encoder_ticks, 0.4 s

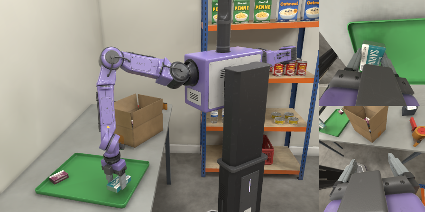R joints 81 88 90 128 -42 -51 -42, 424 -187 300, 21 76 -61, 96 -27 0, 94. L joints 145 60 -75 110 79 -30 -23, 38 579 60, 4 -6 -100, 85 53 0, 58. Torso joints 825. Base. Camera -938 866 777, 83 -44 -35, -48 -88 -4
2967,3054,3067,3502,1568,1469,1574,94,3698,2732,1189,3304,2943,1701,1788,58,825,0,0,2048

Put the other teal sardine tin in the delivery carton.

2967,3056,3067,3505,1566,1470,1575,94,3652,2564,1292,3306,2809,1506,2187,54,825,0,0,2048
